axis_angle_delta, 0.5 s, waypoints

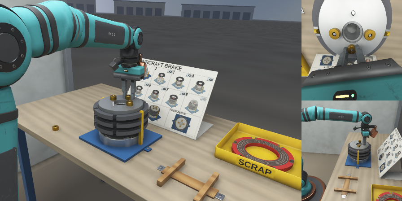R 686 -79 174, 0 0 -100, 16 99 0, 23. Camera -147 -336 482, 92 18 -35, 21 -98 4

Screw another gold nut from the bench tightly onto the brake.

position: -0.1 0.0 0.0; rotation: 0.00 0.00 -1.00 69.3; gripper: 0.0
